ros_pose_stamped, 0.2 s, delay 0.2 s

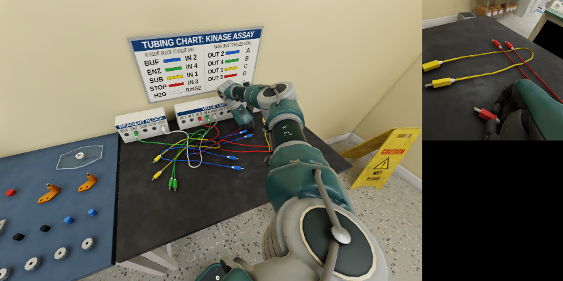R 460 -594 -1, 3 -30 -95, -99 9 -6, 1, tips 18 34 106, 18 58 107, 7 43 68, -10 40 61, -22 40 55. Base. Head -41 46. Camera 113 -56 534, 53 -45 -72, -65 -76 0
pose: {position: {x: 0.4598, y: -0.5936, z: -0.0014}, orientation: {x: 0.663, y: -0.732, z: 0.124, w: 0.093}}
gripper: {position: 0.0012}
thumb: {thumb_x: 0.0177, thumb_y: 0.0342, thumb_z: 0.1060}
index: {index_x: 0.0184, index_y: 0.0575, index_z: 0.1073}
middle: {middle_x: 0.0066, middle_y: 0.0433, middle_z: 0.0684}
ring: {ring_x: -0.0099, ring_y: 0.0396, ring_z: 0.0607}
little: {little_x: -0.0215, little_y: 0.0399, little_z: 0.0548}
base: {forward: 0.0000, left: 0.0000, turn_left: 0.000}
head: {pan: -0.707, tilt: 0.804}

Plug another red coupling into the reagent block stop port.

pose: {position: {x: 0.4605, y: -0.5940, z: -0.0055}, orientation: {x: 0.663, y: -0.732, z: 0.130, w: 0.094}}
gripper: {position: 0.0000}
thumb: {thumb_x: 0.0188, thumb_y: 0.0482, thumb_z: 0.0980}
index: {index_x: 0.0204, index_y: 0.0451, index_z: 0.1007}
middle: {middle_x: 0.0066, middle_y: 0.0443, middle_z: 0.0659}
ring: {ring_x: -0.0100, ring_y: 0.0407, ring_z: 0.0594}
little: {little_x: -0.0213, little_y: 0.0407, little_z: 0.0540}
base: {forward: -0.0001, left: 0.0000, turn_left: 0.000}
